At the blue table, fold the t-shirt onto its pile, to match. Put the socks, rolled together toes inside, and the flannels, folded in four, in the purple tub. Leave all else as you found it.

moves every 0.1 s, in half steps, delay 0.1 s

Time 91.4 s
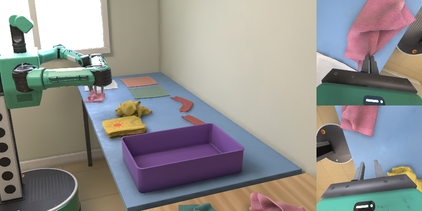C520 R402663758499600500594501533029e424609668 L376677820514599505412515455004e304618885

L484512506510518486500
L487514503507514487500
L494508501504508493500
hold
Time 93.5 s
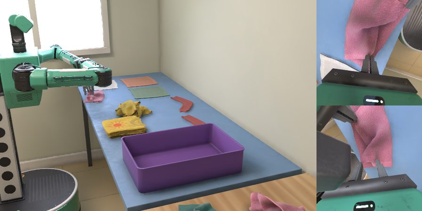C520 R379675788500599517600499502041e420619696 L373680822523597508410524465004e298618886

hold
hold
hold
hold
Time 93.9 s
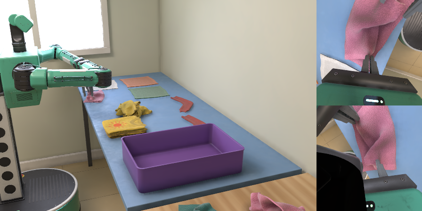C520 R378677788500599517600499502041e419620697 L373680822523597508410524465004e299618886

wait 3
R500496498
hold
R499498498
hold
R499500498
R499512496
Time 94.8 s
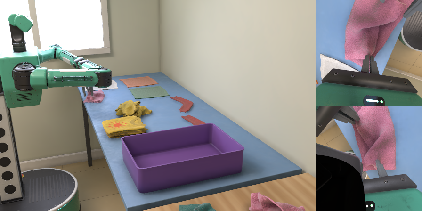C520 R378676788500599517600499502041e419620697 L373680822523597508410524465004e298618886

R501526496
R501532496
R501528496
R499516498
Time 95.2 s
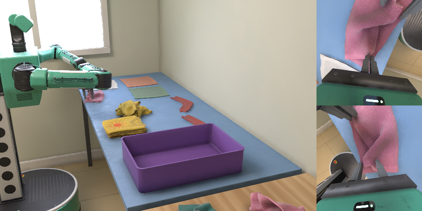C520 R379683788500599517600499502041e419624696 L373680822523597508410524465004e298618886

hold
R499500498
hold
R499500498500500500490
R502500499500500500490
R507500498500500500490
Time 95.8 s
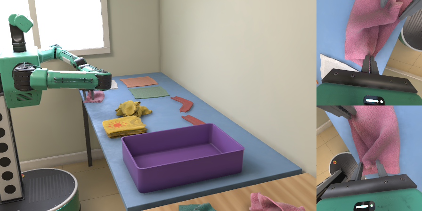C520 R379683788501599517600499502032e419624696 L373680822523597508410524465004e298618886

R509500498502500500490
R509500498502500500490
R509500498500500500494
R509500498500500500490
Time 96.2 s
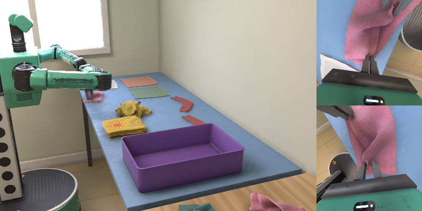C520 R381683788501598517600499502015e420624695 L373680821523597508410524465004e298618886

hold
R502500499500500500497
R502500499500500500495
hold
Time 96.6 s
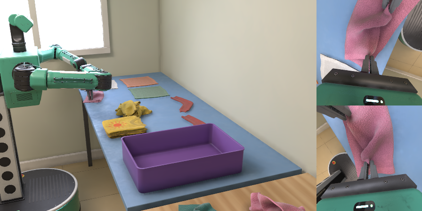C520 R382683788501598517600499502006e420624695 L373680821523597508410524465004e298618886

hold
R499500498
hold
R499500498500500500490
hold
R499500498
